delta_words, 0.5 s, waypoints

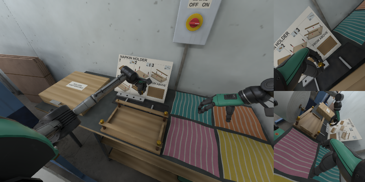R 359 433 323, 0 100 1, -89 0 46, 96, tips 15 -12 123, 21 106 124, 4 106 125, -13 107 122, -28 104 102. L 23 469 542, 1 100 1, -50 1 -86, 12, tips 15 -34 124, 24 -61 125, 6 -61 125, -10 -43 56, -22 -41 51. Base. Head 22 38. Camera 602, -1 65 76, 100 2 0

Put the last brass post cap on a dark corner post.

R right 0t500500500i500500500m500500500r500500500 L left 89 near 16 ccw 4 close 12t501486496i499507498m500508497r500500499l500500500 B500500500 E501499
